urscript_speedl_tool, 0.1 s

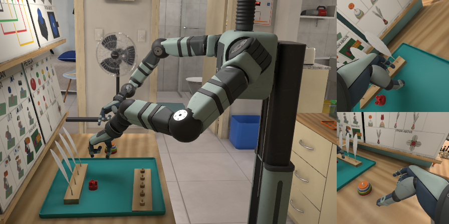R -244 467 1470, 16 71 -69, -98 1 -21, 52, tips 13 -5 105, 13 84 105, 5 37 62, -8 34 55. L -226 489 1153, -3 98 19, 100 3 -3, 26, tips 13 -12 105, 13 -66 105, 6 -37 62, -9 -34 55. Base. Camera 1364, 1 27 96, 100 -4 0

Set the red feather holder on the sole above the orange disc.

speedl(in_tool([0.018, -0.001, 0.137, 0.00, 0.00, 0.00]), a=5) # right
rq_move(91) # right
set_thumb([0.000, 0.000, 0.000]) # right
set_index([0.000, 0.000, 0.000]) # right
set_middle([0.000, 0.000, 0.000]) # right
set_ring([0.000, 0.000, 0.000]) # right
speedl(in_tool([-0.233, 0.007, -0.024, -0.04, -0.30, 0.24]), a=5) # left
rq_move(172) # left
set_thumb([0.000, 0.000, 0.000]) # left
set_index([0.000, 0.000, 0.000]) # left
set_middle([0.000, 0.000, 0.000]) # left
set_ring([0.000, 0.000, 0.000]) # left
set_base([0.000, 0.000, 0.00])
